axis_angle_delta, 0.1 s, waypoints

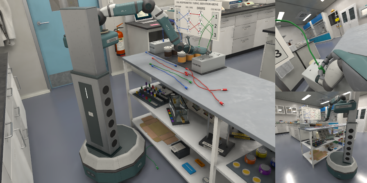R 552 -586 919, 87 -20 -44, -21 -98 2, 0, tips 17 36 105, 18 58 107, 6 45 63. Base. Camera -1040 -1136 1437, 71 55 -44, 58 -81 -8

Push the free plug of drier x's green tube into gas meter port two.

position: 0.2 0.1 -0.3; rotation: 0.63 0.72 0.30 1.0; gripper: 0.0; thumb: 0.2 1.4 -0.8; index: 0.3 -1.4 -0.9; middle: 0.0 0.0 0.0
base: 0.0 0.0 0.0
